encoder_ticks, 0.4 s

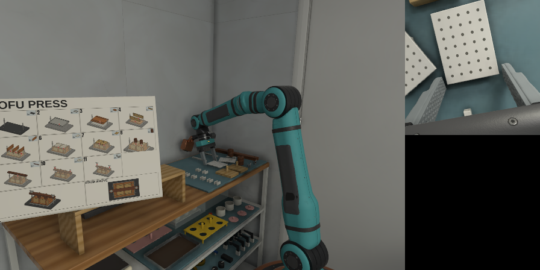R joints 5 11 100 -4 88 -12, 669 -71 27, -34 -5 -94, -14 99 0, 78. Base. Camera -340 890 489, 73 -65 -22, -66 -75 1
2106,2170,3190,1997,3051,1906,78,0,0,2048

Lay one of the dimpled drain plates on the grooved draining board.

2106,2169,3190,1998,3052,1905,58,0,0,2048
